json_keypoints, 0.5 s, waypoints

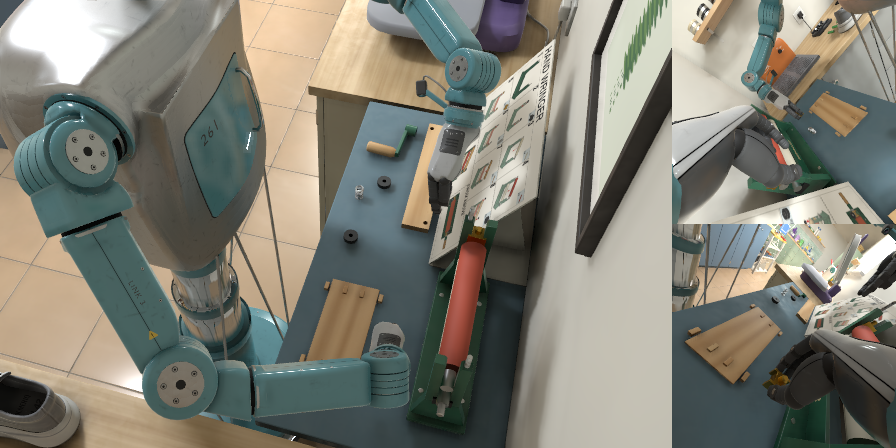R 435 -172 59, 0 4 -100, -7 100 4, 20, tips 15 29 124, 21 63 125, 4 64 125. L 467 82 219, 9 -7 -99, 6 100 -6, 18, tips 15 -24 124, 15 -70 125, 6 -43 75. Base. Camera 506 -688 1145, -17 57 -80, 96 29 0
{"right": {"points": [435.1, -177.1, 179.1, 436.3, -192.0, 58.4, 433.5, -152.6, 60.0], "thumb": [15.5, 28.9, 124.0], "index": [20.8, 63.3, 125.2], "middle": [3.6, 63.6, 125.3]}, "left": {"points": [456.5, 90.5, 337.9, 468.4, 100.8, 217.4, 466.0, 63.3, 219.8], "thumb": [15.2, -23.8, 124.2], "index": [15.1, -69.7, 125.4], "middle": [6.0, -43.2, 74.8]}, "base": [0.0, 0.0, 0.000]}

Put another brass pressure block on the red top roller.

{"right": {"points": [456.6, -211.1, 330.0, 455.1, -212.4, 209.4, 454.3, -187.7, 211.7], "thumb": [16.8, 46.9, 118.4], "index": [20.3, 51.4, 121.4], "middle": [4.0, 57.0, 123.0]}, "left": {"points": [338.1, 156.2, 264.6, 372.2, 163.4, 148.2, 364.2, 126.1, 149.9], "thumb": [15.3, -23.5, 124.3], "index": [14.5, -70.3, 125.3], "middle": [5.8, -43.2, 74.9]}}
